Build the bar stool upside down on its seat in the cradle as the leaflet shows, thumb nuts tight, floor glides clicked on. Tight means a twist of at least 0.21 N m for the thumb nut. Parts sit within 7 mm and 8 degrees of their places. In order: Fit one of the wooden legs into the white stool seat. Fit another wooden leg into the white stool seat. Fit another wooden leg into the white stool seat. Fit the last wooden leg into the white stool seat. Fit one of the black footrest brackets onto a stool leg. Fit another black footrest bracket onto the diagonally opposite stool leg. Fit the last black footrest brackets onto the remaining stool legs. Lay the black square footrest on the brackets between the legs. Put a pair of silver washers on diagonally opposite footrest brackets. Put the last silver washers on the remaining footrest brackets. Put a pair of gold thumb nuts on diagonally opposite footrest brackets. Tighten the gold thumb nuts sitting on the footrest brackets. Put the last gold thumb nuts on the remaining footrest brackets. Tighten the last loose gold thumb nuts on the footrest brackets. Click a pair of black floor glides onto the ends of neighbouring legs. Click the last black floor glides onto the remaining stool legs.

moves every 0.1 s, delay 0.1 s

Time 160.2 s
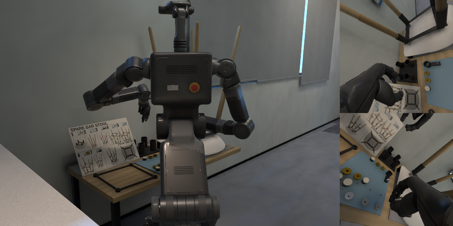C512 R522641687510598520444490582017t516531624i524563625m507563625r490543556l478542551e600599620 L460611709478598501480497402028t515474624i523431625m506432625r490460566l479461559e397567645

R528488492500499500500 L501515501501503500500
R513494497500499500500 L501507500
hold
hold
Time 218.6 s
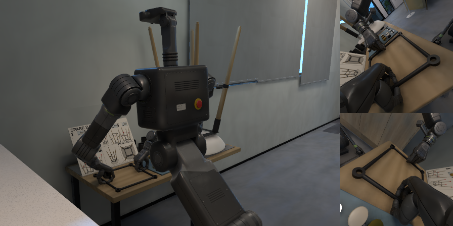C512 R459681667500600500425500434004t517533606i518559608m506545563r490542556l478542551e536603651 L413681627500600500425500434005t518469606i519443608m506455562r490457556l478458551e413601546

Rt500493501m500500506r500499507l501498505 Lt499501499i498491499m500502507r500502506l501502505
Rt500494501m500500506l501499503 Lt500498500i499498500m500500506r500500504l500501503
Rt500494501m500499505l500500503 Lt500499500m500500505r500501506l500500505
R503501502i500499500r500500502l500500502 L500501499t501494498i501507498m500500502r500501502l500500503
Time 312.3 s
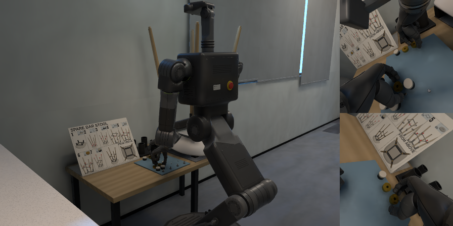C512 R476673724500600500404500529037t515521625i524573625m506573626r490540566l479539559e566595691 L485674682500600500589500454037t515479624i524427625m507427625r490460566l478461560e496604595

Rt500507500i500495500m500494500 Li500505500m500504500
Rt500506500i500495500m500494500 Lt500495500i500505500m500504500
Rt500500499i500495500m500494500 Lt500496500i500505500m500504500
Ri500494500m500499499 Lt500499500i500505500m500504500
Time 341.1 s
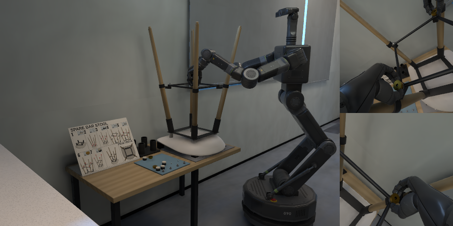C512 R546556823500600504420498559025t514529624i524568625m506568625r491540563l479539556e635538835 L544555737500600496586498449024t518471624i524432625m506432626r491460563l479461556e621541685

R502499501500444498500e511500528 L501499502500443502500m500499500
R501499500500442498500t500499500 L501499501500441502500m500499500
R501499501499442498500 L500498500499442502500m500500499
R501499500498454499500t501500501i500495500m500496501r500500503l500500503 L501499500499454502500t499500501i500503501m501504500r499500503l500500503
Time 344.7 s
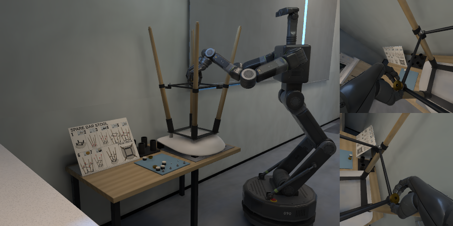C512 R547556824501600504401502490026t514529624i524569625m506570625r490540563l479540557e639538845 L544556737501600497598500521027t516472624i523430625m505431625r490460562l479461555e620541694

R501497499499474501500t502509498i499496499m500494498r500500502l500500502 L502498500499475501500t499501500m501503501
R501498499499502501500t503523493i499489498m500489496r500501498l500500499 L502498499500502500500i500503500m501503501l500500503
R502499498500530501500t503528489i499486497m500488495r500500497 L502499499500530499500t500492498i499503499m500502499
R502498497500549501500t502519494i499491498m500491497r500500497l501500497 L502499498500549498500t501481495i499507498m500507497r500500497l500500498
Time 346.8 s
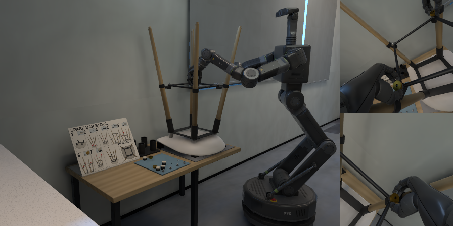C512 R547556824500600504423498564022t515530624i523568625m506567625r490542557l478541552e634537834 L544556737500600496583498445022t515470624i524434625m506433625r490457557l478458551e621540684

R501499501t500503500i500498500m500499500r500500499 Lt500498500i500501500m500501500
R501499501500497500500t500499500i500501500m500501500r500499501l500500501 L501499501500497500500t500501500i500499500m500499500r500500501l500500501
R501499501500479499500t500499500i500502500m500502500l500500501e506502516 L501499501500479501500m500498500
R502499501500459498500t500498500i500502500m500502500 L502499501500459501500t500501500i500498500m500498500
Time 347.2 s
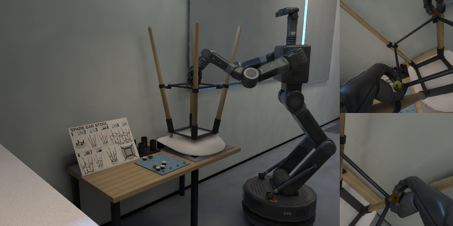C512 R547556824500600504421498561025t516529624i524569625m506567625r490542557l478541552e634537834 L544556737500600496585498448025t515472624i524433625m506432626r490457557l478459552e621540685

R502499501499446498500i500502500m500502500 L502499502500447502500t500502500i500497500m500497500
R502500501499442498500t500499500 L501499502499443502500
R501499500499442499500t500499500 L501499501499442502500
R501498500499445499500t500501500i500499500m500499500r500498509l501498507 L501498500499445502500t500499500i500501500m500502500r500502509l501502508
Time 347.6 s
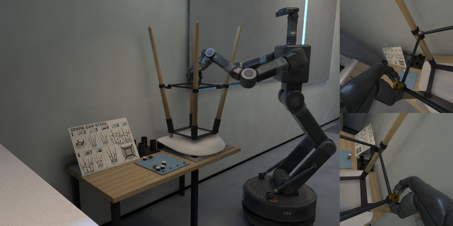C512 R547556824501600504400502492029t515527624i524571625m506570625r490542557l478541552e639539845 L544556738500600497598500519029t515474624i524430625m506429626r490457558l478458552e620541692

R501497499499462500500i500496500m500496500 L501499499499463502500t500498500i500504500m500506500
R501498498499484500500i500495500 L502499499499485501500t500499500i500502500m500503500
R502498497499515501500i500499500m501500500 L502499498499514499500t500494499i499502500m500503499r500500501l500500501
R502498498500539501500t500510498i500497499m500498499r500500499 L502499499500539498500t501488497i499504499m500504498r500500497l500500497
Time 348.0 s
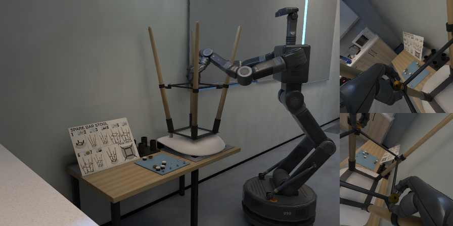C512 R546556824500600504412502453026t515527624i524569626m506567625r490540566l479539559e638534847 L544556738500600497583502556026t515473624i524432625m506431626r490459566l479461560e618538703

R502499498500553502500t501518494i499494498m500494497r500500497l500500497 L502499498500553498500t500493498i499502499m500502498l501500497e506508460
R501499498500557502500t502520493i499491497m500491496l501500497 L501499499501557498500t500494498i500503499m500503498r500500497
R500498498500559502500t503515495r500500497 L501498499501559498500t499493498i500504499m500505498r500500497l501499498
R500498499501557502500t503513496i499491498m500493498l501500498 L500498500501558498500t499492498l500500498
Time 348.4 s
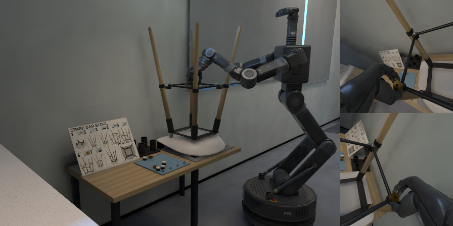C512 R547556824501600503403500523020t514532623i524569625m506567624r490540563l479539557e639539844 L544556738501600496599499487022t516469624i524433625m506431625r490459563l479461557e620541690

R501498500501539502500t501506499i499497500m500497500r500500499l499500500 L500498500501540500500t499497500i500501500m500502500r499500500l500500499
R501498500501516501500t499500500i500501500m500501500r500500501l499500501 L500498500501516500500t500501500i500498500m500499500r500500502l500500501
R502498501501486499500t500499500i500502500m500501500r500500502 L502498501501486501500t500501500i500497500m500498500l500500502
R502498501500461498500t500499500i500502500m500502500e510504526 L502498501500461501500t499502500i500497500m500497500
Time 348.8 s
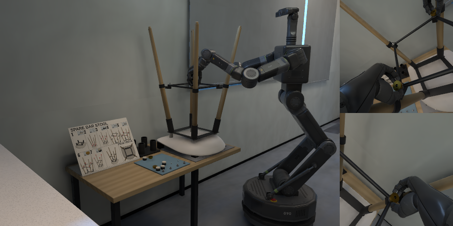C512 R547556824500600503421498562023t513531624i524570625m507568625r490540563l478539556e635537835 L544556737500600496585498447024t517471624i524432625m506431625r490460563l479460556e621540685

R502499501500447498500 L502499502500447502500
R501499501500443498500 L501499502500443502500
R501499500499443498500t500500499m500500499 L500499501499443503500m500501500
R500498500499444499500t501498500m500501500r500500502l501500503 L500498500499444502500t499500500m501500500r500500503l500501503
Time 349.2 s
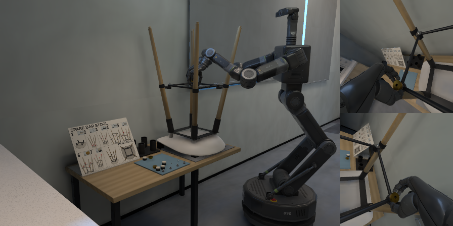C512 R547556824501600505400501494026t514530624i524572625m506570625r490540564l478539557e639539845 L544556738500600497599500516028t516472624i524430625m506429625r490459563l479460557e620541691

R501498499499460500500t501498501i500495500 L501498500499459502500i500503500m501504500
R501498499499482500500m500501501 Ll500500502
R502498499500512500500i500495500 L502499498499512499500i500503500m500504500e501500489
R502498499500537501500t501509498i499497499m500496499r500500499l500500499 L502499498500538498500t500493499r500500499l500500499
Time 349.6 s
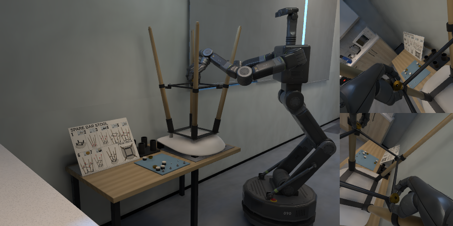C512 R547556824500600504412502452027t514528624i524568625m506571625r491540566l479539560e638534847 L544556738500600497582502557026t515472624i524432625m507431625r490459566l479461560e618539704

R502499499500552502500t503522492i498490497m499489496r500500497l500500497 L502499498500552498500t501484496i499506499m499506498r500500497l501500497
R501499500500557502500t503528489i497487496m499486495 L502499499501557498500t502476492i498511497m499509496
R501499500500558502500t502521492i498488497m500488496r500500497l501500497 L501499500501558498500t501479492r500500497l501499497
R501499500500558502500t502518494 L500499500501558498500t501481493i498512496m500510496
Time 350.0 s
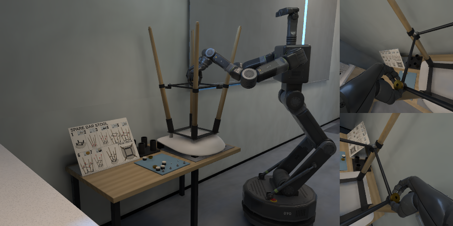C512 R547556824501600503402500521021t515533623i524567625m506569625r491540563l479540557e639539845 L544556737501600496599499489021t516468624i524432625m505433625r490459563l479461557e620541690

R501499501501542502500t501508498i499495499m500495499l500500499 L500498501501542499500t500492498i499506499m500504499l500500499
Rt500501500i500501500m499501500r500500502l499500501 Lt500501500i500499500m500499500r500500502l500501501
R501498503501488500500t500500499i500502500m499502500r500500502 L502498502500488501500t500501500i500498500m500498500r500500502
R502498503500463498500t500500499i500502500m500502500 L502499502500462501500t500501500i500498500m500498500
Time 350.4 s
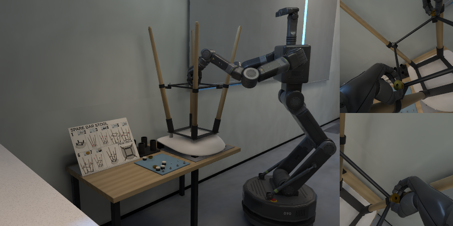C512 R547556823500600504422498562024t515531624i524568625m505570625r491540563l478539556e635537835 L544556737500600496584498446024t516470624i524431625m505432625r491460563l479461557e621540685

R502499503499447498500t500500499i500502500m500502500 L502499503500448502500t500502500i500498500m500498500l500500501
R502499501499442498500m501500500 L501499502500443502500e494498527
R501498500499441499500t499501500m500498500 L501499501499442502500i501500500
R500498499499443499500t499496501i499500500m501500500r499500502l501499503 L500498499499443502500t499502500i500500501m501499500r500500502l500500502
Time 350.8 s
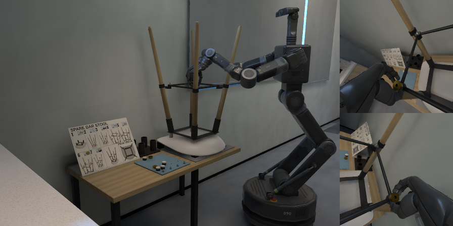C512 R547556824502600504400502497026t516530623i525571625m506571625r491540564l478540557e639539845 L544556738501600497599500514028t516472624i524429625m505430625r490459564l479461558e620541691

R500497499499457500500t499498501m500496500 L501498499499458502500t499500500i500504500m501504500
Rt500496501 L501498499499479501500i499505500
R501497498499508501500m500496500 L502499499499508500500
R502499498500534501500t501509498i500495499m500497499r500501500l500501500 L502499499500535499500t500497499i500502499m500501499
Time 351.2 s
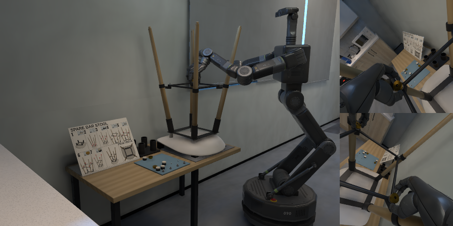C512 R547556824501600504412502452028t515527624i524571625m506568625r490540566l479539559e638534847 L544556738500600497582502557026t515473624i524432626m506432625r490459566l479461559e618538703

R502499498500551502500t502525492i499487497m500490496r500501498l500501498 L502499498500552498500t501489497i499506498m500504498r500500497l500499498e507508459
R502498498500557503500t504536485i498482495m499484493r500500497l501500497 L501498498500557498500t501485496i499507498m500505498l501500497
R501498499500558503500t504530487i498485495r500500497l501500497 L501498499501558498500t501483495i499509497m500507497r500500497l501499497
R500498500500558502500t503526490i498486496m500485494e485490469 L501498500501558498500t501481494i499511497m500508497
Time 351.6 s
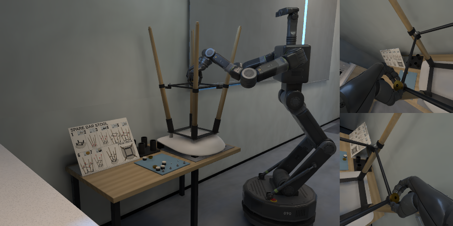C512 R547556824500600503402500519021t515532623i524567625m506568625r490540564l479539557e639539845 L544556737501600495600499491022t516470623i524433625m506433624r491459563l479461557e620541690

R500498500501544502500t501512496i499493498m500493497 L501498500502544499500t500491498i499505499m500504499
R501497501501522501500t500499500i499500500m501500500r500500501l500500501 Lt500501500i500499500m500499500r500500501l500500501
R502498501500492499500i500501500m500501500 L501498501501492501500t500502500i499499500m500499500
R502498502500465498500t500499500i500502500m500502500 L501498502500465501500i500499500m500498500
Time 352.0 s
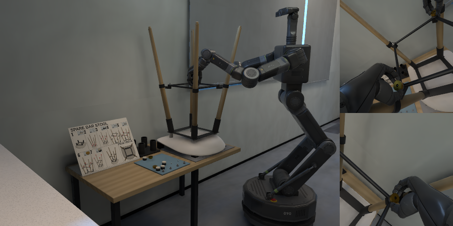C512 R547556824500600503422498563024t515529624i524568625m506568625r490540563l479539557e635536836 L544556737500600497584498446024t516471624i524432625m506432624r491459563l479460557e621539684

R502499502500448498500i500502500r500500501l500500501 L502498502499449502500m500499500
R502499502500443499500i500501500m500501500 L502498502499443502500
R501499500499442499500 L501499502500442502500
R500499500499443498500 L500499501500442502500m500501500
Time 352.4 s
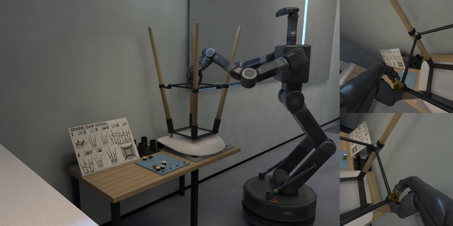C512 R547556824501600504400501498027t515529624i524571625m506570625r490540564l479539558e639538845 L544555737500600497599500512026t515472623i524431625m506431624r491459563l479460557e620541690

R500498499499456499500t500499500i500501500m500496500r500500502l500500502 L501499499499455502500t500502501m500499501r499500503l500501503
R501498499499477500500t501511497i499495499m500494498r500500501l500500501 Lt501487497i499507499m500505499r499500501l500501501
R502498498499505501500t502525491i498488497m500488496r500501498l501500498 L501499499499506500500t503472490i498515496m500513495r500500498l500500498
R502498498500532501500t503528489i498486497m500487495r500500497 L501498498500532499500t503468487i498517495m500516494e503505473
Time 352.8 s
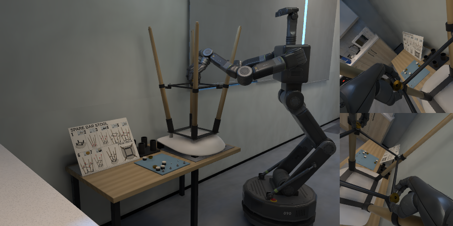C512 R547556824501600504413502452022t515531623i524569625m506567625r490540565l478539559e638534847 L544556738500600497582502557022t516470623i524433625m506432625r490460565l479461559e618538703

R502498498500550502500t503520493i499490498m500490496r500500497 L502498498500549498500t502474490i498514496m500513495r500500497
R501498498500557502500t503520493i499489498m499489496r500500497l501500498 L502498498500557498500r500500497l501499498
R501498498500559503500t503521492i498489497l501500498 L501499499501559498500t502477491i498512496m499511496l501499498
R500498499501559502500t503520493i498489497r500500497l500500498 L500498499501559498500t501482494i499509497m499509497r500500497l500499498
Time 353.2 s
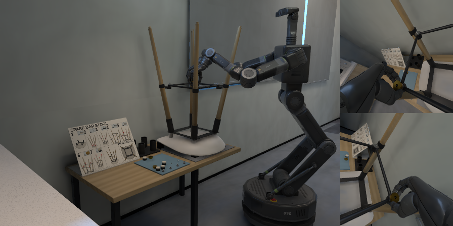C512 R547556824501600503401500517021t515533623i524569625m506567624r490540561l479539555e639538846 L544556738501600496600499494020t516469623i524434625m506433624r490460561l479460555e620541691

R501497500501546502500t501510497i499495499m500495498r500500499 L500498500501546499500t500491498i499505499m500504499r500500499l500500499
R501497501501524501500t499500500i501500500m501500500r500500501l500500501 L500498500501524500500t500499500i500501500m501500500r500500501l500501501
R501498502500495500500t500499500i501501500m501501500e500497505 L501498501501495501500t500501500i500499500m501499500l500500502
R502498502500468498500t500499500i500502500m500502500 L501499501500468501500i500499500m500498500l500500501
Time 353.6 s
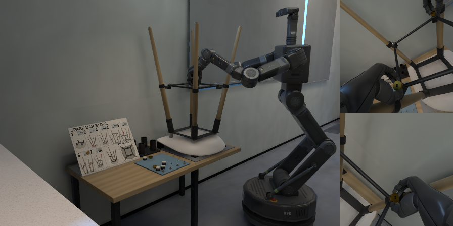C512 R547556824500600503422498563023t515530624i524569625m506568625r490540561l479539555e635537836 L544556737500600496584498446023t516471624i524433625m506432625r490460560l479460554e621539684

R502499502500450498500t500499500i500502500m500502500 L502499502500450502500t500501500i500498500m500498500
R502499501500443498500m500502500 L502499502500444502500t500502500i500498500m500498500
R501499500500442498500 L501499501500443502500i500498500
R501499499499443498500 L500498500499443502500e491488541
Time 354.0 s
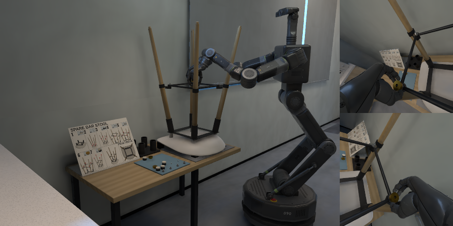C512 R547556824501600504400501500027t515529624i524572625m506570625r490540561l479539555e639538845 L544556738500600497599500510028t516473624i524431625m507429625r490460561l478460555e620541690

R501499499499454499500t500499501i499495500m500496501r500500505l500500504 L501498500499453502500t499499500i500504500m500504500r500500505l501501505
R501498499499475500500m500501501 L501498499499475501500
R502498498499502501500i500495500 L502499499499503500500m500504500
R502498499500530501500t501506498i500498499m500497498r500501500 L502499498499531499500t500495499i499502499m500502499
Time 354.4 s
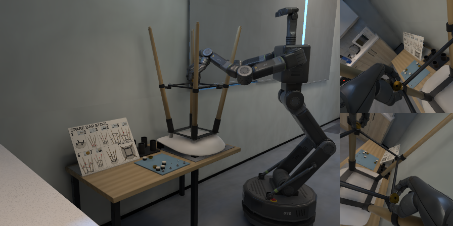C512 R547556824501600504413502451027t515528625i524569626m506570626r490540566l479539559e638534847 L543555738500600497582502558025t515473624i524434625m507432625r490460565l479461559e618538703

R502499499500549502500t501512497i499495499m500492498r500500497l500500497 L502499498500549498500t501485496i499506498m499506498r500500498l500500498
R501499499500556502500t501512496i499495498m500493498l501500497 L502499498501556498500t502477492i498510497m499510496r500500497
R501499498500558503500t502512496i499492498m500494498r500500497 L501499499501558498500t501479493l501500497e506500466
R500498499501559502500t503513496r500500497l501501498 L500498499501559498500i499511497m500510496r500500497l501500497
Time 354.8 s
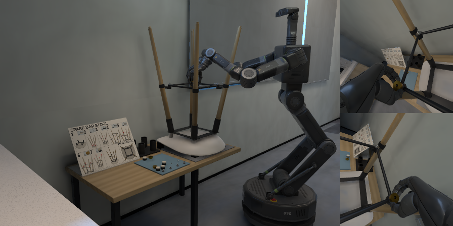C512 R547556824501600503401500515021t514532623i524569625m506567625r490540563l479539557e639538846 L544556738500600496600500495020t516469623i523435625m506433625r490460563l479461558e620541691

R500498499501548502500t503514496i498491498m500494498l500500498 L500498500501548499500t500482494m500509497r500500497
R501498500501527501500t503515496r500500497l500500498 L500498500501527500500t500484495i499509498l500500498
Rt503512496i498493498m500495498r500500497l500500498 Lt499486496i499507498m500507498r500500497l500500498
Rt502509498i499494499m500496499l500501498 Lt499488496i499506498m500506498l500500498
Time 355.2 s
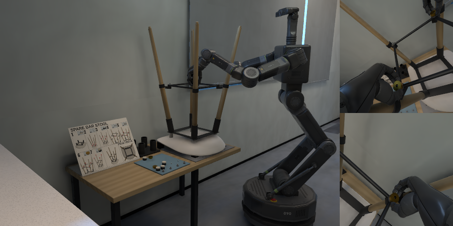C512 R547556824500600504423498564021t514532624i524568625m506567624r491540560l479540554e635536836 L544556737500600496583498444020t516470623i524435625m506433625r491460560l479461555e621539684

Rt502507498i499495499m500497499r499501498l500501498 Lt499490497i499505498m500505498r499499497l500499498
Rt501506499l500501498 Lt499491498i499504499m500504499l500499498
Rt501505499i499496499m500498500r500501499 Lt499493498m500503499r500499499
Rt500502500i500498500m500499500r501500500l500500501 Lt500497500i500502500m500501500r500500501l500501500
R501499500500497500500t500500499i500501500m500501500r501499501 L501498500500497500500t500500499i501500500m500500499l500501501
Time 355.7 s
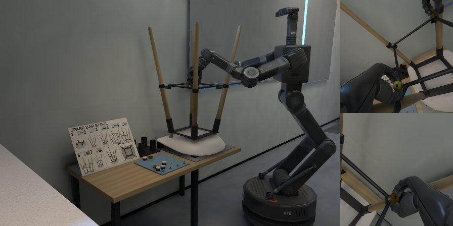C512 R547556824500600504423498564022t515531624i524569625m507567625r490541557l478541551e634536836 L544556737500600496583498444022t516470624i523435625m506433625r490459557l479460552e621539684

R501499500500479499500t500499500r500499501 L501499500500479501500t500501500i500499500m500499500r500501501
R501499501499459498500t500499500i500502500m500502500e512505529 L502499501500459501500t500501500i500498500m500498500
R502499501499446498500t500498500i500502500m500502500 L502499501500446502500t500502500i499498500m500498500
R502498501499442498500m500502500 L501498501499443502500
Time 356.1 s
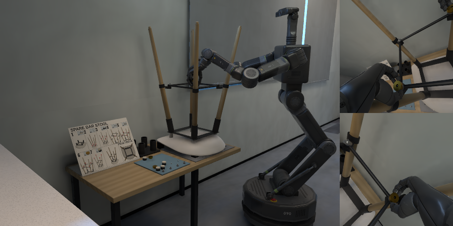C512 R547556824501600504409499541026t515529624i524571626m506568625r491540558l478541553e637537841 L544556737500600497595499469025t515472624i524433625m506431625r490460558l478461553e621540685

R501498500499443499500 L501498501499443502500
R501498500499446499500t500500501i500498500m500499501r500500507l501498506 L501498500499446502500t500500501i500501500m500501500r500500506l501500506
R501498499499463500500i500494500m500500501r499500508l501498507 L501499500499463502500t500498500i500503500m500504500r500500508l501500507
R501498498m500501500 Lt500498500i500499500
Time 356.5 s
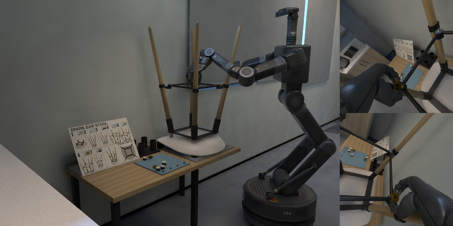C512 R547556824501600504407502464029t515528624i524572626m506570625r491540560l479540554e639535848 L544555738500600497589501545028t515474624i524431625m506430625r490460560l479461554e618539699

R502499498500514501500t500502499i500498499m500498499 L502499498500513499500i500501500m501500500
R502498499500538501500t501507498i499498499m500495499r500501499l500500499 L502499498500537498500t501490498i500504499m500502499r500499499l500500499e504506469
R502499499500552502500t501507498r500500497l500500497 L502500498500552498500t501487497i499507498m500505498r500500497l500500497
R501498499500556502500t501509498i499495499m500494498 L502499499500557498500
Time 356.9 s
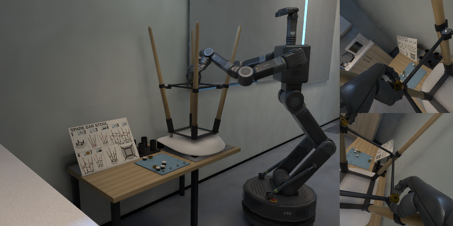C512 R547556824501600503404502473024t515530624i524569625m506570625r490540566l479539559e639536849 L544555738500600497592501538024t516471624i524432625m506432625r490460566l479461560e618539697

R500499499500558502500t501513496i499493498m499492497r500500497l501500497 L501499499501559498500t499489497i499506499m500506498r500500497l501500497
R500498500501558502500 L501499500501559498500i499506499
R501498501501542502500t500506499i500498500m500497500r500500499l500500499 L500499500501542499500t500495498i500503499m500503499r500500499l500500499
Rt500499500i500501500m501501500r500500502l500500501 Lt501500500i500499500m500499500r500500502l499500501
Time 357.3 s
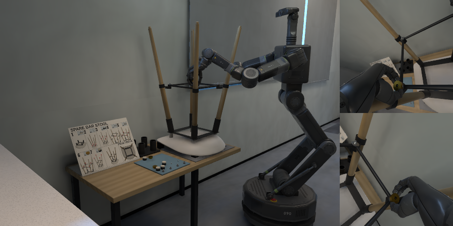C512 R547556824500600503413499549022t515531624i524568625m506568625r490540562l479539556e636537840 L544556737501600496592498460021t517469624i523434625m506432625r490460562l479461556e621540685

R501499502500489499500t500498500i500502500m501502500r500500502 L501499501500489501500t500501500i500498500m500498500r500500502
R502499502500463498500t500498500i500503500m500502500 L502499502500463501500t499501500i500498500m500497500
R502499502500447498500t500499500m500502500l500500501e514504532 L502499502500448502500t499501500
R502499501499442498500i499500500m500501500 L501498501500443503500i500499500
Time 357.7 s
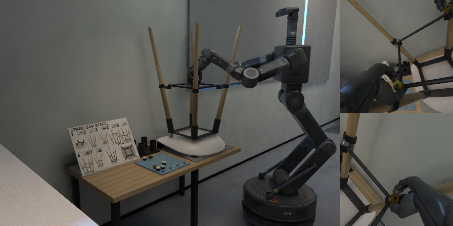C512 R547556824501600504411499545027t515528624i524570625m507570625r490540564l479539557e636537841 L544556737501600496594498465026t517471624i524431625m506430625r490460564l478461557e621540685

R501498500499442498500t500498500i500499500 L501498501500442503500m500501500
R501498500499443499500t500499500i500501500m500499500r500500502l500500502 L501498501499444502500t498502501m500499501r500500502l501500503
R500498499499457500500t500501500m500495500 L501498500499458501500t498500501i500504501m500504501
Rt500501500 Li500504500
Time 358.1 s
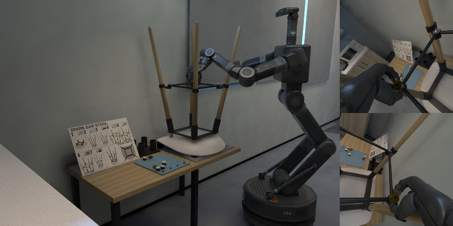C512 R547556824502600505405503467029t515527624i524571625m507571625r490540564l478539558e639535848 L544556738500600497590501543028t516473624i524430625m506429625r491460564l478461558e618539698

R501498498499508501500t500503499i500498500m500498499 L502499499499508500500t500499500i500501500m500501500e500499492
R502497498500533502500t501515496i499491498m499494497r500501498l501500498 L502499498500533499500i500502500m500503500
R503498498500549502500r500500497 L502499498500549498500m500503499
R502498498500555502500t502516495i499492498m500492497r500500497l501501497 L502499499500556498500i500503499m500504499
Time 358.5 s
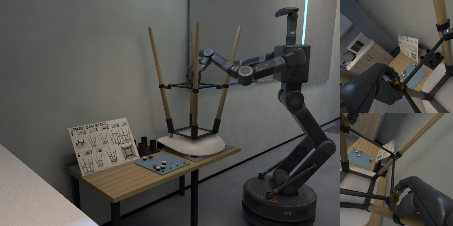C512 R547556825501600504405502470024t515530623i524569625m506568625r490540565l479539559e639535849 L544556738500600496591502541026t515473625i524432626m506432626r491460566l479461560e618538697

R500498498500557502500t503517494i499491498m500491497r500500497 L501499500501558498500i500503499
R500498499501558503500t503519494i499490498m500490497r500500497l501500498 L501499499501559498500t499499499m501503499
R501497499501547502500t501509497i499495499m500495498r500500499 L500498499501546499500t499503500i499497500m501497500
R501497500501524501500t500499500i499500500m500501500r500500502l500500501 L500498500501523500500t499504499i499495500m501496500
